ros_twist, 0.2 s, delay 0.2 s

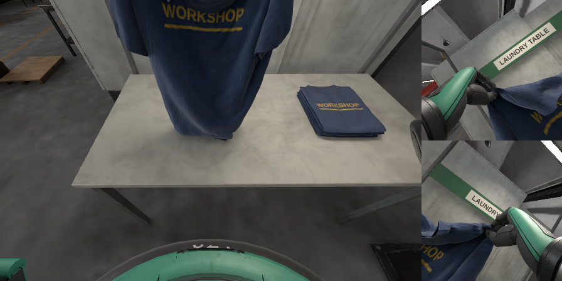R 551 -145 599, 79 9 -60, 60 8 80, 0, tips 21 46 122, 17 58 125, 5 39 120, -13 48 122, -28 50 110. L 550 158 595, 78 -16 -60, -59 13 -80, 0, tips 14 -41 125, 22 -53 126, 5 -51 127, -12 -47 122, -28 -49 109. Base. Head 0 50. Camera 93 0 593, 61 0 -79, 0 -100 0

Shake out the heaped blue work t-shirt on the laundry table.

right_twist: {linear: {x: 0.042, y: -0.025, z: 0.199}, angular: {x: 0.01, y: -0.19, z: -0.02}}
right_gripper: {position: 0.000}
right_thumb: {thumb_x: 0.000, thumb_y: -0.001, thumb_z: 0.007}
right_index: {index_x: 0.000, index_y: 0.000, index_z: 0.000}
right_middle: {middle_x: 0.000, middle_y: 0.000, middle_z: 0.000}
right_ring: {ring_x: 0.000, ring_y: 0.000, ring_z: 0.000}
right_little: {little_x: 0.000, little_y: 0.000, little_z: 0.000}
left_twist: {linear: {x: 0.039, y: 0.017, z: 0.199}, angular: {x: 0.00, y: -0.16, z: 0.14}}
left_gripper: {position: 0.001}
left_thumb: {thumb_x: 0.000, thumb_y: 0.000, thumb_z: 0.000}
left_index: {index_x: 0.000, index_y: 0.000, index_z: 0.000}
left_middle: {middle_x: 0.000, middle_y: 0.000, middle_z: 0.000}
left_ring: {ring_x: 0.000, ring_y: 0.000, ring_z: 0.000}
left_little: {little_x: 0.000, little_y: 0.000, little_z: 0.000}
cmd_vel: {linear: {x: 0.000, y: 0.000}, angular: {z: 0.00}}
head: {pan: 0.00, tilt: 0.00}
